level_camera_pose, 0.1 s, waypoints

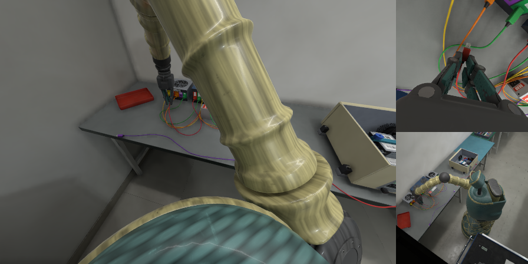R -170 439 680, 1 100 -2, 100 -1 -3, 12. Base. Head -27 46. Camera 527, 0 72 69, 100 0 0
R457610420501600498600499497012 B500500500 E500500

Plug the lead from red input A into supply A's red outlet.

R453612437500600499597500476000 E501500
